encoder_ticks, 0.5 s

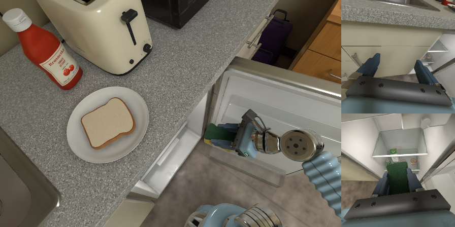R joints 34 -46 -4 126 20 52 126, 286 -384 743, 78 1 -63, 1 -100 -1, 46. L joints 6 -44 4 118 19 51 138, 325 246 847, 82 -36 -45, -41 -91 -1, 94. Torso joints 132. Camera 282 -153 1317, 28 -36 -89, -88 -46 -9
2438,1519,1998,3481,2280,2635,3480,46,2119,1545,2092,3389,2264,2632,3623,94,132

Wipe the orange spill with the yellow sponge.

2459,1590,1981,3195,2260,2808,3547,45,2119,1545,2092,3388,2264,2633,3623,94,132
